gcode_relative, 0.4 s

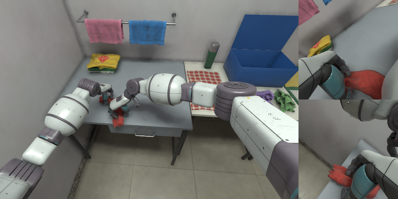R 631 178 802, 0 0 -100, -8 100 0, 36, tips 21 29 153, 30 86 154, 6 86 154. L 760 274 802, -1 1 -100, -99 14 1, 36, tips 21 -30 153, 30 -86 155, 5 -87 154. Base. Head 0 49. Camera 110 1 1543, 66 0 -75, 0 -100 0

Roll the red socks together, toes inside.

T1 G91 G1 X0.0 Y0.0 Z0.0 A0.0 B0.0 C0.0 S36.9
T2 M100 (index) 0.0 0.0 -1.0
T2 M100 (middle) 0.1 1.0 0.1
M100 (base) -14.7 -1.7 -1.8
